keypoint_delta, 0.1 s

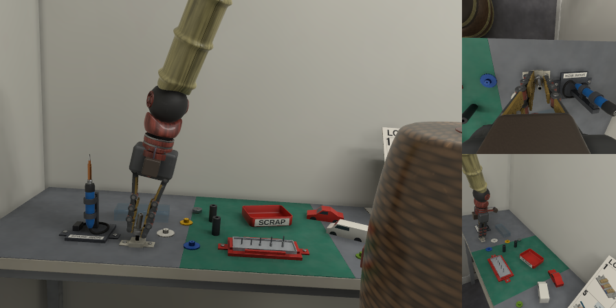R -179 348 799, -19 98 -1, -98 -19 -6, 20. Camera 1197, 2 21 98, 100 -7 0

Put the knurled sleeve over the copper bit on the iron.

R502500499491498499510502500
